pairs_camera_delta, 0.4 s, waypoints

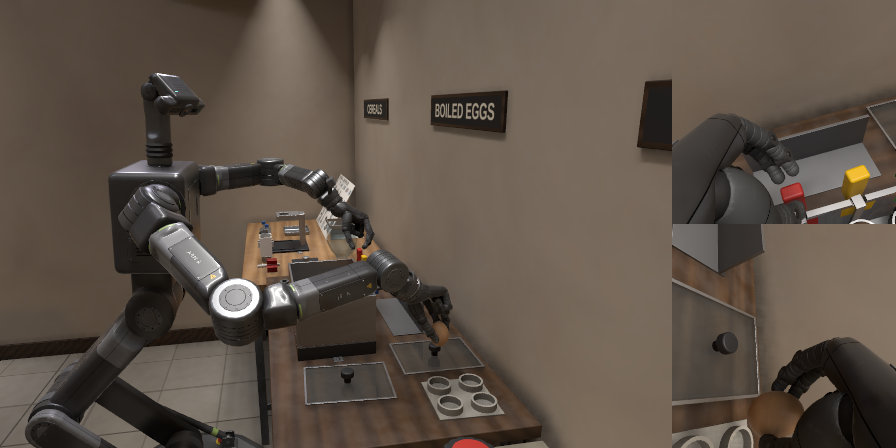R 229 240 1069, 45 89 7, 48 -31 82, 35, tips 15 21 125, 24 71 125, 6 70 125, -10 43 56, -22 42 51. L 67 61 1408, 10 97 -21, -97 5 -24, 21, tips 14 -29 125, 24 -65 126, 6 -66 125, -10 -42 58, -22 -41 52. Base. Camera 1368, -2 -97 -24

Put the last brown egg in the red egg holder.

R: position x=-85 y=-56 z=+39 rotation rx=-0.1 ry=-14.4 rz=-3.3 grip=-15 thumb thumb_x=+1 thumb_y=+14 thumb_z=-2 index index_x=-1 index_y=-7 index_z=-1 middle middle_x=+0 middle_y=-4 middle_z=-1 ring ring_x=+0 ring_y=+0 ring_z=+0 little little_x=+0 little_y=+0 little_z=+0 | L: position x=-45 y=-61 z=+41 rotation rx=+8.1 ry=+9.4 rz=-2.0 grip=+30 thumb thumb_x=+0 thumb_y=+18 thumb_z=+0 index index_x=+0 index_y=-17 index_z=+0 middle middle_x=+0 middle_y=-17 middle_z=+0 ring ring_x=+0 ring_y=+2 ring_z=+6 little little_x=+1 little_y=+1 little_z=+5 | base forward=+0 left=+0 turn_left=+0.0
